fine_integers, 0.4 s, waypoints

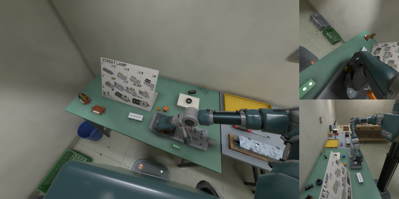R 333 -27 896, 3 2 -100, -10 99 2, 14, tips 15 27 107, 20 68 109, 6 45 69, -10 42 62, -21 41 56. Base. Camera 124 11 1511, 56 12 -82, 20 -98 0
33260,-2656,89581,-1629,31107,301,1446,1450,2676,10661,1987,6756,10860,640,4486,6908,-978,4184,6205,-2106,4054,5569,0,0,0

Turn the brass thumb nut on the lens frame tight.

33317,-2672,89678,-1575,31250,235,309,647,3582,10545,2805,5769,10650,641,4486,6830,-983,4180,6118,-2153,4059,5484,-4,21,-13
